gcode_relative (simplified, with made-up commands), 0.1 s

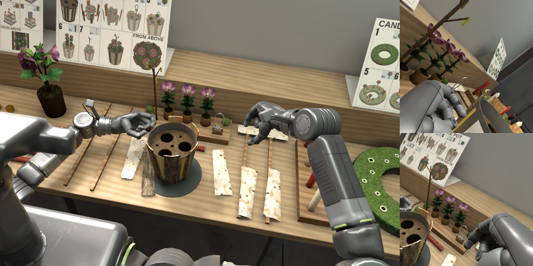R 437 -340 1177, 5 39 -92, 95 28 16, 26, tips 15 18 124, 15 76 125, 6 43 74, -10 40 66, -21 39 60. L 537 -40 1005, -42 -91 -2, -91 42 -2, 12, tips 17 -28 107, 18 -66 108, 6 -43 74, -10 -40 66, -22 -39 59. Base. Camera -176 -280 1796, 68 8 -73, 17 -98 6

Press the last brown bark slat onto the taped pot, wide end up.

T1 G91 G1 X0.0 Y0.0 Z0.0 A0.0 B0.0 C0.0 S26.3
T2 G91 G1 X1.6 Y3.3 Z0.0 A0.0 B0.0 C0.0 S23.8
T2 M100 (thumb) 0.0 5.0 0.1
T2 M100 (index) 0.0 -5.9 -0.2
